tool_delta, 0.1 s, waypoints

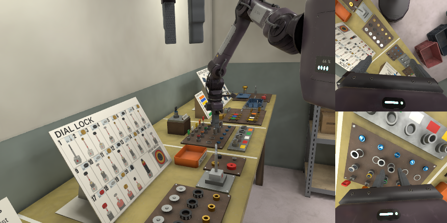R 215 418 1183, 0 100 0, 7 0 -100, 36. L 24 -5 448, 0 100 0, 31 0 -95, 110. Base. Camera 471, -2 27 96, 100 6 0

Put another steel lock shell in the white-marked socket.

R500502522500499502500 L500500500500500500500 B500500500
